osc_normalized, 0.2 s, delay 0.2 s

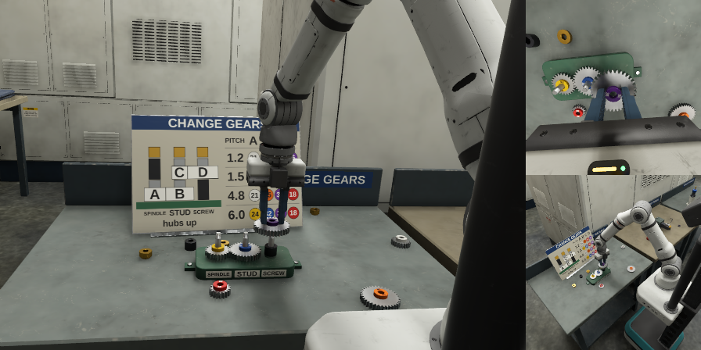R 511 194 972, -1 0 -100, -1 -100 0, 25. Base. Camera -316 355 1306, 95 -16 -28, -15 -99 6

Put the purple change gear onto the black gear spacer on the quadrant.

[0.003, -0.003, -0.074, 0.000, 0.000, 0.000, 0.72, 0.000, 0.000, 0.000]
